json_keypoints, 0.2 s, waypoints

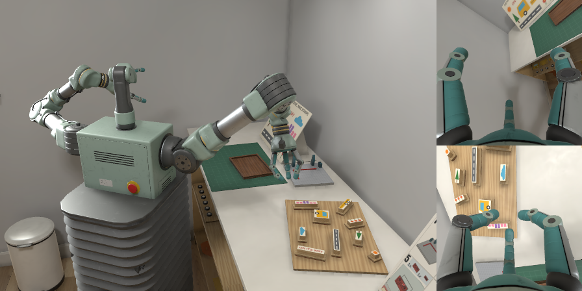R 205 -523 164, -35 -27 -90, 28 89 -37, 38, tips 0 -29 146, 23 13 145, -23 13 145. L 438 190 365, 77 -52 -37, -64 -64 -43, 142, tips 0 82 147, 71 -41 147, -71 -41 147. Base. Camera -1076 -716 846, 86 31 -40, 33 -94 -1
{"right": {"points": [247.2, -490.4, 271.5, 197.3, -548.6, 174.7, 213.4, -497.0, 152.9], "thumb": [0.0, -28.8, 145.8], "index": [22.7, 13.3, 145.3], "middle": [-22.7, 13.3, 145.3]}, "left": {"points": [345.6, 252.5, 409.4, 386.4, 138.3, 330.2, 489.7, 242.5, 399.2], "thumb": [0.0, 82.0, 146.6], "index": [71.1, -41.0, 146.5], "middle": [-71.1, -41.1, 146.5]}, "base": [0.0, 0.0, 0.000]}

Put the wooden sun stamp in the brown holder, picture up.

{"right": {"points": [234.5, -524.1, 250.9, 197.2, -614.3, 173.7, 203.5, -560.7, 136.1], "thumb": [0.0, -30.7, 146.5], "index": [27.1, 15.9, 146.3], "middle": [-27.1, 15.9, 146.2]}, "left": {"points": [345.6, 252.3, 409.2, 386.5, 138.1, 330.1, 489.7, 242.3, 399.2]}, "base": [0.1, 0.0, 0.001]}
